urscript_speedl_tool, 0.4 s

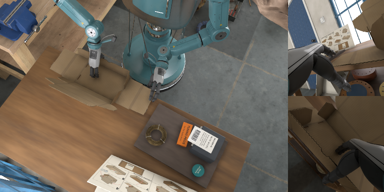R -183 1225 667, 9 98 15, -28 17 -94, 88, tips 15 -5 125, 21 98 125, 4 99 126. L 71 1256 536, -39 67 -63, -13 63 76, 96, tips 15 12 123, 21 -106 124, 4 -106 125. Base. Camera 1252, 3 92 38, 100 -3 0

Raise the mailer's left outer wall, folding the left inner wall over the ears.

speedl(in_tool([0.000, 0.000, 0.000, 0.00, 0.00, 0.00]), a=5) # right
rq_move(31) # right
set_thumb([0.003, 0.004, 0.000]) # right
set_index([0.000, 0.000, 0.000]) # right
set_middle([-0.001, -0.002, 0.000]) # right
speedl(in_tool([0.037, -0.096, -0.007, -0.10, 0.17, -0.04]), a=5) # left
rq_move(0) # left
set_thumb([0.000, 0.000, 0.000]) # left
set_index([0.000, 0.000, 0.000]) # left
set_middle([0.000, 0.000, 0.000]) # left
set_base([0.000, 0.000, 0.000])
